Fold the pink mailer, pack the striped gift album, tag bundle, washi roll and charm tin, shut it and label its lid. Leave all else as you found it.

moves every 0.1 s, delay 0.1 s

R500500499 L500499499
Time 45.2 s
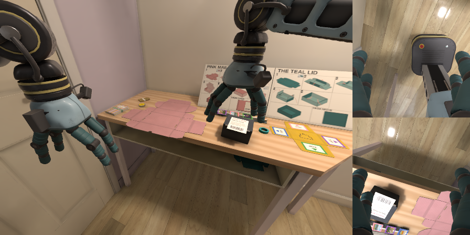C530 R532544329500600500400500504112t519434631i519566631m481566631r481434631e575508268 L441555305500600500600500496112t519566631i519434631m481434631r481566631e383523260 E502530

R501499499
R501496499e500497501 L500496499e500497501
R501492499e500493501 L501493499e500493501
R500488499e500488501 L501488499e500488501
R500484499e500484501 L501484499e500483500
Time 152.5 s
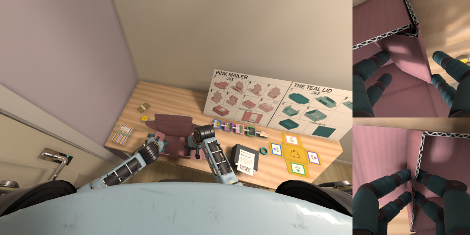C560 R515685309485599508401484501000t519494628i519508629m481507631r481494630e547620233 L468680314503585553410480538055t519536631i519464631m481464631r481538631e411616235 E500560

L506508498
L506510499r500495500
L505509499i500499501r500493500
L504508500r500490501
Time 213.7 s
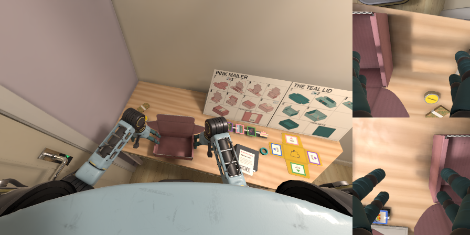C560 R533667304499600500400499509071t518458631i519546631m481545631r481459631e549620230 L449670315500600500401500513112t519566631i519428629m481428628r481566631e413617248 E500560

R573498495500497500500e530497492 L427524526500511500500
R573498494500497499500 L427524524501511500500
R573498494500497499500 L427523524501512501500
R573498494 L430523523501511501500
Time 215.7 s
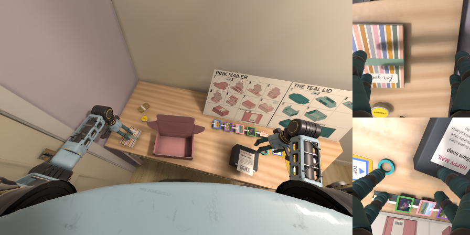C560 R608664299500600500400500500068t518458631i519543631m481542631r481459631e581614228 L409684329499600500406499535112t519566631i519433631m481434631r481566631e400609256 E500560

L542499487
L533499489
hold
hold
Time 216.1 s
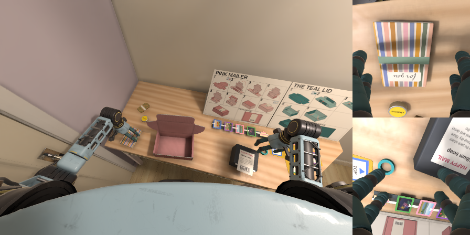C560 R607664299500600500400500500068t518458631i519543631m481542631r481459631e581614228 L420684326499600500406499535112t519566631i519433631m481434631r481566631e402611254 E500560

hold
hold
hold
hold
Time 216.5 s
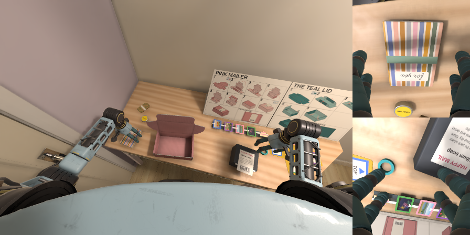C560 R608664299500600500400500500068t518458631i519543631m481542631r481459631e581614228 L422684325499600500406499535112t519566631i519433631m481434631r481566631e403611253 E500560

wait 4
L499510499500501500500t500495500i500506500m500505500r500495500
L499521499
L500526499m500505500r500495500
L500524499500501500500t500496500i500504500m500505500r500495500
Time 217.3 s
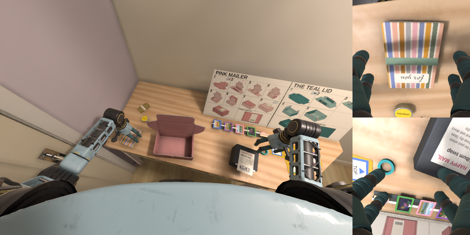C560 R607664299500600500400500500068t518458631i519543631m481542631r481459631e581614228 L422686325499600500406500535109t519562632i519438631m481437631r481563631e404611254 E500560

L500518499t500496500i500504500m500505500r500495500
L499513499t500496500i500504500m500505500r500496500
Lt500496500i500504500m500504500r500496500
L500503499t500496500i500504500m500504500r500496500
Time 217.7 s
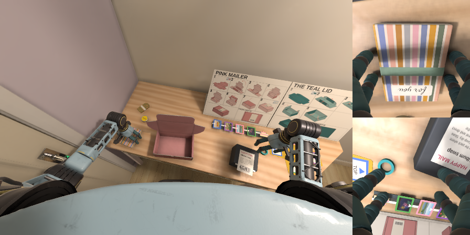C560 R607664299500600500400500500068t518458631i519543631m481542631r481459631e581614228 L422693325499600500407500536099t519558632i519442631m481443631r481557631e406612255 E500560

Li500504500m500504500r500496500
Lt500496500i500504500m500505500r500496500
Li500505500m500505500r500496500
Lt500496500i500505500m500506500r500495500
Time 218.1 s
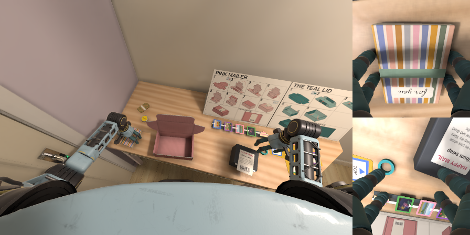C560 R607664299500600500400500500068t518458631i519543631m481542631r481459631e581614228 L422694325500600500407500536093t519554631i519445631m481445631r481554631e406612255 E500560

Lt500496500i500505500m500506500r500495500
Lt500496500i500505500m500506500r500495500
Lt500496500i500506500m500502500r500495500
Lt500501500i500501500r500499500
Lt500496500i500508501m500509501r500493501
Lt500492501i500515501m500516501r500486501
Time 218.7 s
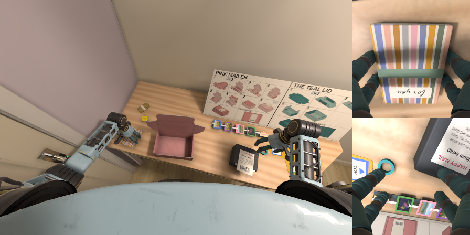C560 R607664299500600500400500500068t518458631i519543631m481542631r481459631e581614228 L422694325500600500407500536084t519550631i519449631m481449631r481550631e406612255 E500560

Lt500487501i500520501m500522501r500480501
hold
Lr500481500
Lt500489500
hold
Lm500520500
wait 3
L500501500e489493506
Le480486512
Le474480517
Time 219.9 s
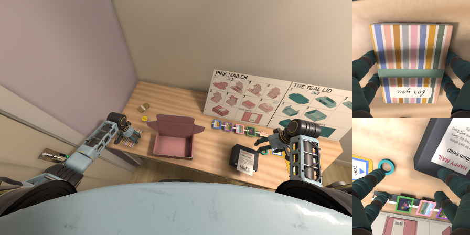C560 R607664299500600500400500500068t518458631i519543631m481542631r481459631e581614228 L422694326500600500407500536083t519549631i519450631m481450631r481549631e405612256 E500560

L499501499500500500500e475477519
Le477476519
L498498499e481479516
L498494498
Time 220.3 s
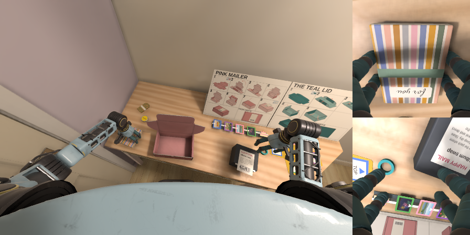C560 R608664299500600500400500500068t518458631i519543631m481542631r481459631e581614228 L423694326500600500407500537083t519549631i519450631m481450631r481549631e398606261 E500560

L498486498
L499478499
L505467491500488500500
L513454480500469500500
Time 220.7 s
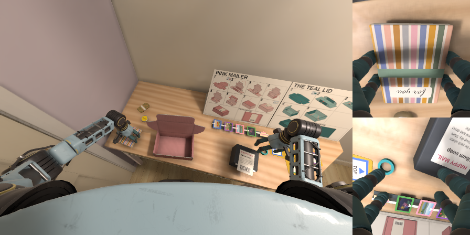C560 R608664299500600500400500500068t518458631i519543631m481542631r481459631e581614228 L422690325499600500407499536083t519549631i519450631m481450631r481549631e394601263 E500560

L521446469500451500500
L528443464500440500500
L537451466500436500500
L548464472500435500500
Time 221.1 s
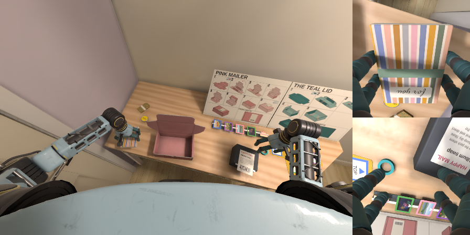C560 R608664299500600500400500500068t518458631i519543631m481542631r481459631e581614228 L429674317499600500401500488083t519549631i519450631m481450631r481549631e388599257 E500560

L560478480500434500500e529526497
L570488486500434499500e544534502
L576494489500434499500
L579497490500435499500
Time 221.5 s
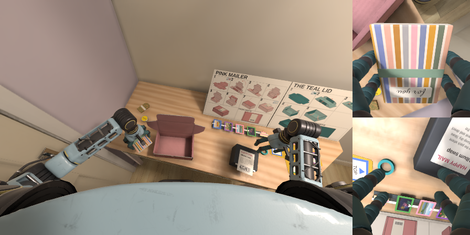C560 R608664299500600500400500500068t518458631i519543631m481542631r481459631e581614228 L447667311499600500431499427083t519549631i519450631m481450631r481549631e394605254 E500560

L580499490500444500500
L580499490500458500500
L580499491500474500500
L579498491
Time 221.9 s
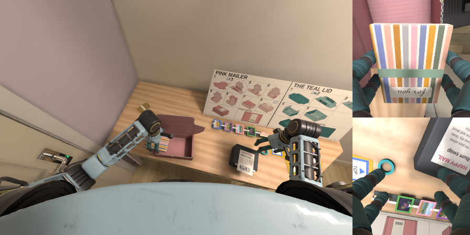C560 R607664299500600500400500500068t518458631i519543631m481542631r481459631e581614228 L471667308499600499482499402083t519549631i519450631m481450631r481549631e414615255 E500560

L565503496
L542509503501498499500
L520518507
L505524507
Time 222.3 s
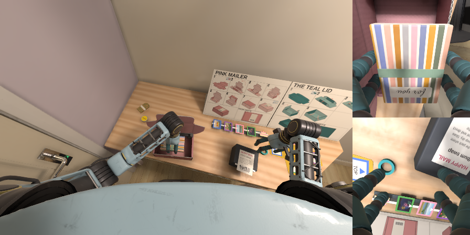C560 R607664299500600500400500500068t518458631i519543631m481542631r481459631e580614228 L490668307499600499490499401083t519549631i519450631m481450631r481549631e430617259 E500560

L500531504
L499536502
L499541501
L499542501
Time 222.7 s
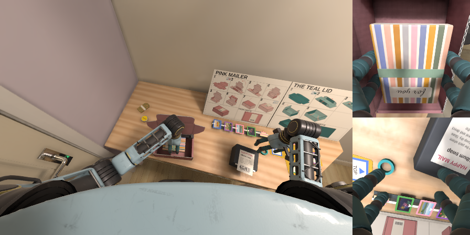C560 R607664299500600500400500500068t518458631i519543631m481542631r481459631e581614228 L492678309500600499490499401083t519549631i519450631m481450631r481549631e434617260 E500560

L499538500
L499529500
L499520500
L498513499
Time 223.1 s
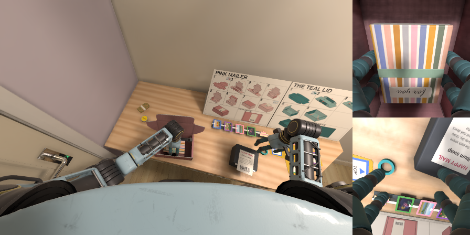C560 R607664299500600500400500500068t518458631i519543631m481542631r481459631e580614228 L491689310500600499490499401083t519549631i519450631m481450631r481549631e436617260 E500560

hold
L499503499
hold
hold
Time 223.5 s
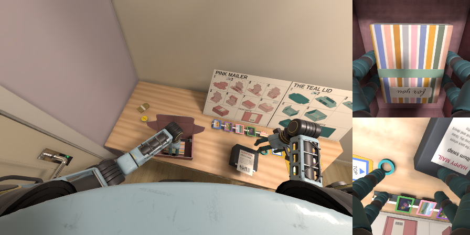C560 R607664299500600500400500500068t518458631i519543631m481542631r481459631e580614228 L491692310500600500490500401083t519549631i519450631m481450631r481549631e437617260 E500560

Li500518500m500519500r500482500
L499501499t500495501i500508501m500509501r500492501
L499502499t500501500i500499500m500499500r500501500
Lt500502500i500498500m500498500r500502500
Lt500504500i500496500m500496500r500504500
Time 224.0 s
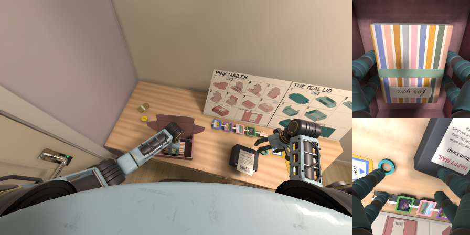C560 R607664299500600500400500500068t518458631i519543631m481542631r481459631e580614228 L491693310500600500490500401086t519550631i519449631m481449631r481550631e437617260 E500560

L499498499t500504500i500496500m500496500r500504500
L499496499m500497500r500503500
L499490499i500499500
L499481499
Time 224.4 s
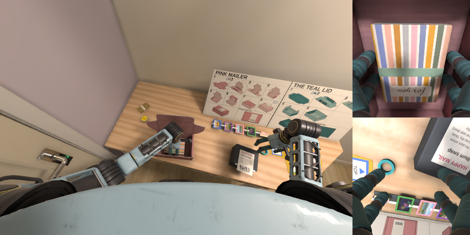C560 R607664299500600500400500500068t518458631i519543631m481542631r481459631e580614228 L491692310500600500490500401093t519554631i519445631m481445631r481554631e437617260 E500560

L499465498
L499450497
L499438492e487500500
L497435486500502500500
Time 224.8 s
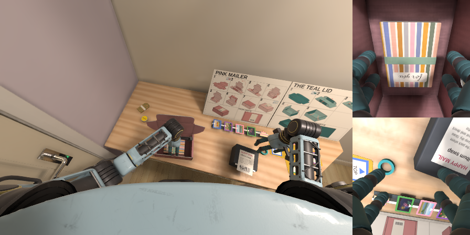C560 R607664299500600500400500500068t518458631i519543631m481542631r481459631e580614228 L491681309501600500490500401093t519555631i519445631m481445631r481554631e434618259 E500560

L490450479500514501500
L483469474500527501500
L477486471499538501500
L474494470499543500500
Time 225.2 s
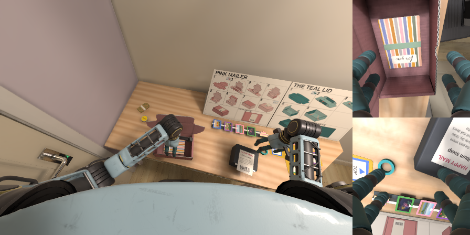C560 R607664299500600500400500500068t518458631i519543631m481542631r481459631e580614228 L488667304500600501475501403093t519555631i519445631m481445631r481554631e428618258 E500560

L473497470499545500500
L473498470499546500500
L474498470499546501500
L474498470499546501500
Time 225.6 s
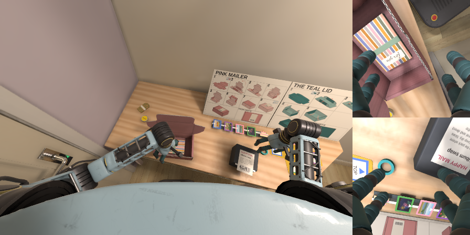C560 R607664299500600500400500500068t518458631i519543631m481542631r481459631e581614228 L481665295500600501433501425093t519555631i519445631m481445631r481554631e416616257 E500560

L473498470499546501500
L473498470499546500500
L473498470499546500500
L475498471499544500500
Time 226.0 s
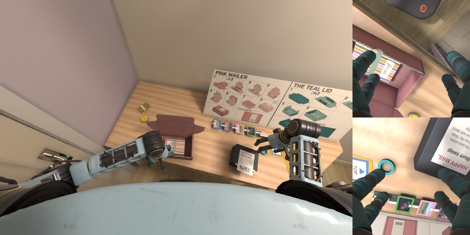C560 R607664299500600500400500500068t518458631i519543631m481542631r481459631e581614228 L473665286500600501406500466093t519555631i519445631m481445631r481554631e404611256 E500560

L481499479499532500500
L489499487
hold
hold
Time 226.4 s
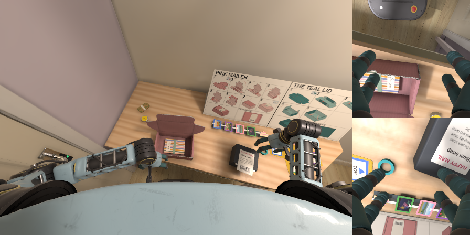C560 R608664299500600500400500500068t518458631i519543631m481542631r481459631e581614228 L468664280500600500400500499093t519555631i519445631m481445631r481554631e395606256 E500560

hold
hold
Le503504494
L500500499e508511480
Le515517465
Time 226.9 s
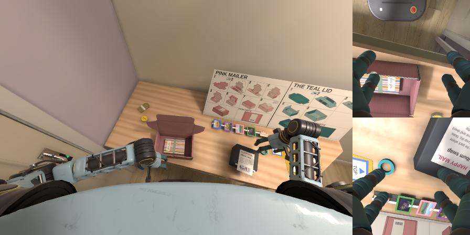C560 R607664299500600500400500500068t518458631i519543631m481542631r481459631e581614228 L467664279500600500400500500093t519555631i519445631m481445631r481554631e395606255 E500560

Le521521454
Le526521449
Le532519447
L498500499501500501500e537517446
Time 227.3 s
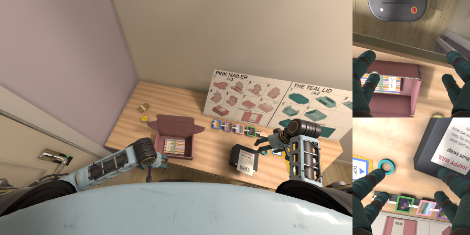C560 R607664299500600500400500500068t518458631i519543631m481542631r481459631e581614228 L468664280501600499400501500093t519555631i519445631m481445631r481554631e400611244 E500560

Le533512455
L498501498
hold
hold
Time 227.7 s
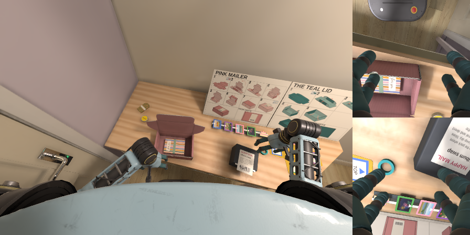C560 R607664299500600500400500500068t518458631i519543631m481542631r481459631e581614228 L468664280500600500400500500093t519555631i519445631m481445631r481554631e410616230 E500560

hold
hold
hold
hold
B507498493
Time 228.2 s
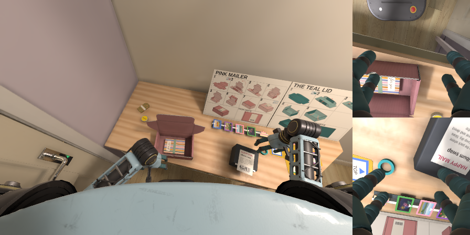C560 R607664299500600500400500500068t518458631i519543631m481542631r481459631e581614228 L467665279500600500400500500093t519555631i519445631m481445631r481554631e411616229 E500560

B520495481
B535491468
B544489461
B545488460
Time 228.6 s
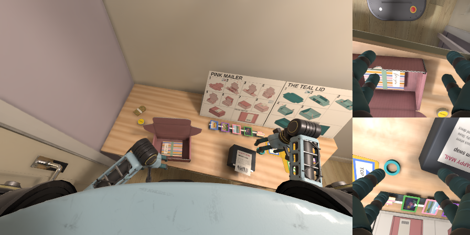C560 R608664301500600500400500500068t518458631i519543631m481542631r481459631e582614231 L468664281500600501400500500093t519555631i519445631m481445631r481554631e412616232 E500560

B539490465
B527493475
hold
L497498493
